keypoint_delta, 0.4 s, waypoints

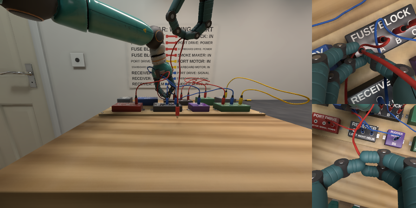R 77 -111 318, -14 90 41, 96 2 28, 0, tips 0 -7 129, 12 3 130, -12 3 131. L 52 63 491, 26 91 32, 87 -7 -49, 0, tips 0 7 145, 12 -14 146, -12 -2 146. Base. Head 0 13. Camera 125, 0 22 98, 100 0 0

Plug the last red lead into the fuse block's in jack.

R500500500t500504497i500498498m500496498 L502502500t500485492i500512496m500510495 B500500500
